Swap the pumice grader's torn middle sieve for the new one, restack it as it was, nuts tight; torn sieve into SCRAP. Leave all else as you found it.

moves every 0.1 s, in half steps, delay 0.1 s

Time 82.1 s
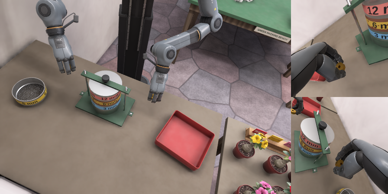C555 R447661391500600500539500408019t517528623i525562624m506566625r486558621e389564471 L541692383500600501513499599021t516473624i525436625m506435625r486442621e610636469

R471530502500534500500t500512497i500496499m500492497 L500564500t502487497i499509497e487508503
R474546503500534500500i500497499 L500550500t502488497i499508497
R476558501498532501500 L500534500t502489497m500505498
R481570502498524501500 L500524500t502488497
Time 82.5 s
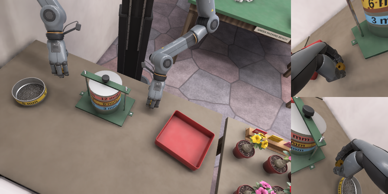C555 R441670391500600501513501401020t517528623i525562624m506566625r486558621e388569472 L541705383500600501513499599021t516473624i525437625m506435625r486442621e607638470

R487574503500514500500 L500516500t502486497
R494572502500508500500i500496499e505562496 Lt502483495i499510497m500505498
R497568500t501514496i500495499m500491496e506554495 Lt502481495m500506498
R499566498t501516495i500494498m500490496
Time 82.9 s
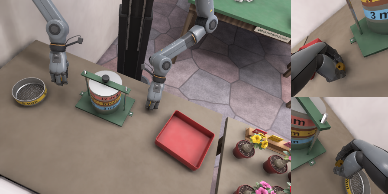C555 R439686392500600501503501400020t517528623i525562624m506566625r486558621e389584472 L541708383500600500513500599020t516473623i525437625m506436624r486442621e605639470

R500568500t501517495 Li499511497
R500566500
R500560500t501518495i500494498
R498546501i500493498m500489496
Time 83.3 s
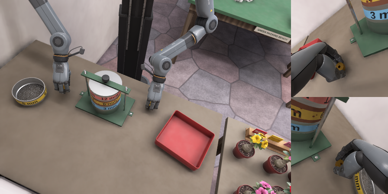C555 R439701391500600501503501400019t517528623i525561624m506566625r486558621e391597471 L541708383500600500513500599020t516473623i525437625m506436624r486442621e605639470

R500532500 Lt503483496i499510497
R500520500t501517495i500494498
R500514500t500511497i500497499m500491496 Lt502484496i499509497m500505498
Lt502485496
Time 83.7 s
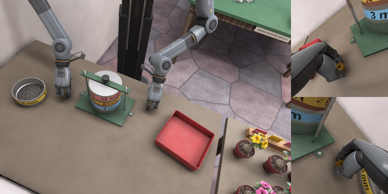C555 R439707392500600500503500400019t517528623i525561624m506566625r486558621e394604472 L541708383500600500513500599020t516473624i525437625m506436624r486442621e605639470

Lt502486496i499508497
R500500500t500513497m500491497
Lt502484496
Rt500509498m500494498 Lt501489498i500506499m500503499
Rt500502500i500499500m500498500 Lt500498500i500501500m500501500
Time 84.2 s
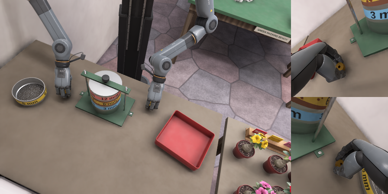C555 R439708392500600500503500400020t516528623i525562624m506566625r486558621e394604472 L541708383500600500513500599021t516474623i525437624m506436624r486442621e605639470

R500498500t500499500i500501500m500501500r500501500 L500500500t500501500i500499500m500499500r500499500
Rt500499500i500502500m500502500r500502500 L500498500t500501500i500499500m500499500r500498500
R500492500t500498499i500503500m500502499r500503500 L500494500t500502500i500498500m500498500r500497500
R502478499t500498499i500503500m500502499r500503500 L500482500t500502500i500498500m500497500r500497500
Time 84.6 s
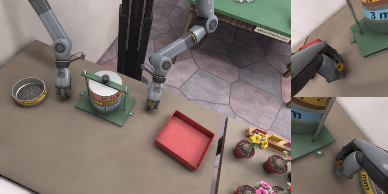C555 R439708392500600500503500400023t516526624i525563624m506568625r486559621e394604472 L541707383500600500513500599024t516476624i525435625m506434624r486441621e605639470

R502458499t500494500i501508501m500506500r499509500 L500464500498502501500t501506500i501491500m500493500r499491500
R502430499t500489500i501513500m500511500r498519500e481440495 L499444498494506502500t501506500i501490500m500492500r499487500
R504410499t501486500i502516500m500513500e478422495 L498438494490512503500r499487500
R510400500499500498500t501490500i501512500r499512500e483420495 L494452489484518505500
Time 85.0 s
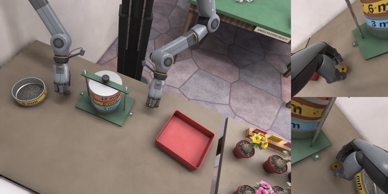C555 R439698391500600500503500400036t516520623i526571625m506574625r485569621e391596472 L541700383499600498515502599036t516480624i526428625m506428624r486432621e608637470

R519400498497498500500r499507500 L492468486478522507500
R531400494496498501500 L492474486476524509500
R542406492494496499500i500501500 L493478488478524507500
R555416489493496498500 L493478488478522507500
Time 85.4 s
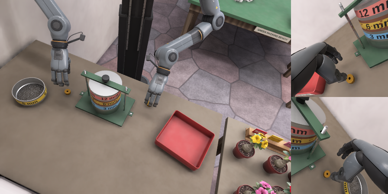C555 R443676390500600498504498400056t517511623i527583625m506583625r484583621e388580471 L539691380493598484530517594041t516482624i526424625m506425624r485424621e613634472

R567426485492496499500 L493480488479520509500
R578438482487494500500 L495486491485516507500
R588450479486492498500 L496492495490512503500
R594466477486492498500e514564456
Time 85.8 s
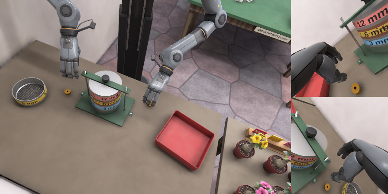C555 R457659387501600490507490401056t517510623i527583625m506583625r484583621e389578469 L537687377485595471543532584041t516482624i526424625m506425624r485424621e616633474

R595476478486494498500
R595484478484494500500
R585490481486494498500
R560492486492494499500
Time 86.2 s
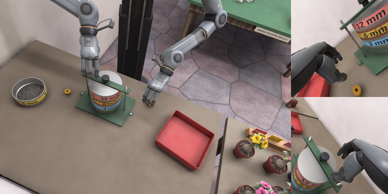C555 R478653382503598479512479403056t517510623i527583625m506583625r484583621e394595458 L537686377484594470545534583041t516482624i526424625m506425624r485424621e616633474

R535496493494496499500
R516498498
hold
hold
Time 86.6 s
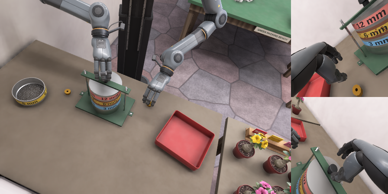C555 R488651380504597475515474405056t517510623i527583625m506583625r484583621e399603453 L537686377484594470545534583041t516482624i526424625m506425624r485424621e616633474

hold
R501510502t500505500i500496500m500496500r500496500
R502520503t500506500i500495500m500495500r500495500
R502530503i500495500m500495500r500495500
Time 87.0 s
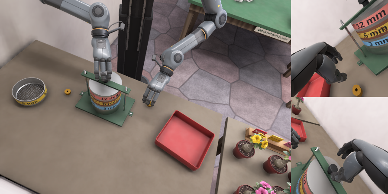C555 R488652380504597475515474405055t517511623i527583625m506583625r484583621e399603453 L537686377484594470545534583041t516482624i526424625m506425624r485424621e616633474

R500536503t500504500i500495500m500495500r500495500
R498530501t500504500i500495500m500495500r500495500e504508502
R500522500i500495500m500495500r500495500
Rt500503500i500495500m500495500r501494500
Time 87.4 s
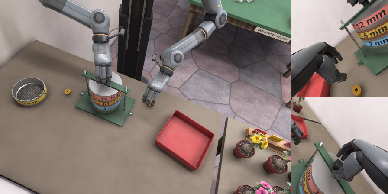C555 R488659381504597475515474405042t517517623i526576625m506576625r485576621e400606454 L537686377484594470545534583041t516482624i526424625m506425624r485424621e616633474

R501502502t500503500i500495500m500495500r501494500
Rt500503500i500495500m500495500r501494500
R500500500t500504500i500495500m500495500r501494500
Ri500495500m500499500r501494500
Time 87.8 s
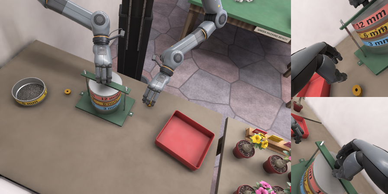C555 R488660381504597475515474405033t517521623i526570625m506570625r485569621e400607454 L537686377484594470545534583041t516482624i526424625m506425624r485424621e616633474

Rt500504500i500495500r501494500
Rt500504500i500495500r501494499
Rt500504500i500500499r501494499
Rt500506499i500496499m500497499r500499500
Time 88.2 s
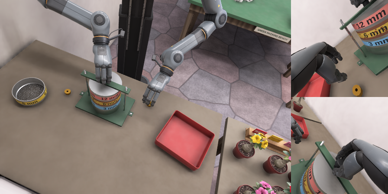C555 R488660381504597475515474405027t517524623i525565625m506569625r486562621e400607454 L537686377484594470545534583041t516482624i526424625m506425624r485424621e616633474

Rt502521494i499487496m500493498
R500494500t504535486i498478492m500488496r500502500
R500488500t504538483i498476490m500487495
R500476500t504538483i498476490m500486495
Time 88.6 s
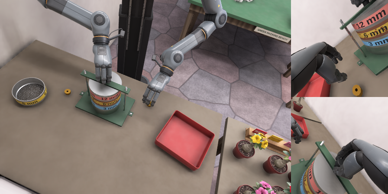C555 R488660381504597475515474404021t517528623i525564624m506568624r486560621e400607454 L537687377484594470545534583041t516482624i526424625m506425624r485424621e616633474

R501466502i498475490m500485495r500499500
R500460503 L501498502
R500458503m500484494
R500472503
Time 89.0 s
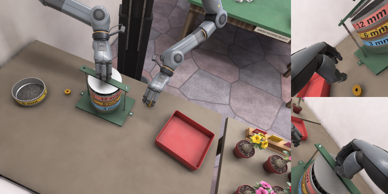C555 R488654381504597475515475404020t516530622i525565625m506569625r486560621e399605454 L537687376484594470545534583041t516482624i526424625m506425624r485424621e616632474

hold
hold
hold
R500480500t508535484m500483493 L500482500
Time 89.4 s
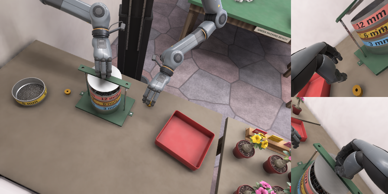C555 R488652381504597475515474404020t515530622i525564625m506569625r486560621e399604453 L537686377484594470545534583041t516482624i526424625m506425624r485424621e616632474

R495466497 L498462501e519482485
R469470484497500500500e481458508 L483438508500502500500e524474479
R442480469497498500500 L465422517500504500500e519476472
R424502459497498500500 L438432529500508500500
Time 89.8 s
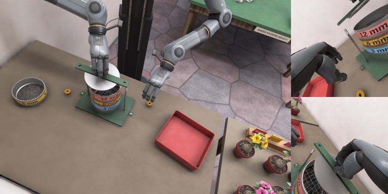C555 R484647378504596474515474405020t516530622i525564625m506569625r486560621e397599454 L534676377483594470545535582041t516482624i526424625m506425624r485424621e619629471

R417522453494498499500 L416452536500512500500
R415534450 L407466541500514500500
R415534450497498500500 L406472542500514500500
R417532453494498499500 L407474541500512500500
